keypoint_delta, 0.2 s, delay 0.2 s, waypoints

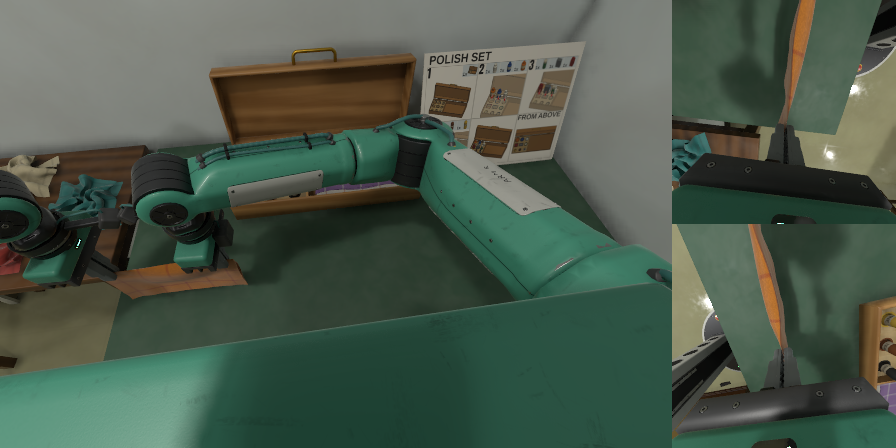R -213 494 227, 0 100 0, -9 0 100, 2. L -414 493 202, 0 100 0, 10 0 -99, 3. Base. Head -8 58. Camera 1414, 0 85 53, 100 0 0

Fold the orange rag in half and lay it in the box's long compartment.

R504500501501500505502500496 L505500502499500494498501503 B500500500 E499500
